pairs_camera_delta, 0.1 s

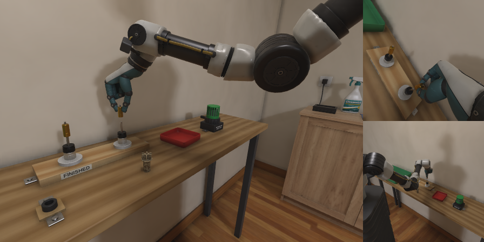R -190 -41 541, -5 96 29, -96 -12 25, 4, tips 16 32 124, 17 57 125, 7 45 63, -10 42 56, -22 42 51. Base. Camera 1068, 4 -96 -28

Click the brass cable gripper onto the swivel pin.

position x=+0 y=+2 z=+1 grip=-4 thumb thumb_x=+1 thumb_y=+11 thumb_z=-3 index index_x=+2 index_y=-11 index_z=-4 middle middle_x=+0 middle_y=+0 middle_z=+0 ring ring_x=+0 ring_y=+0 ring_z=+0 little little_x=+1 little_y=+0 little_z=+0
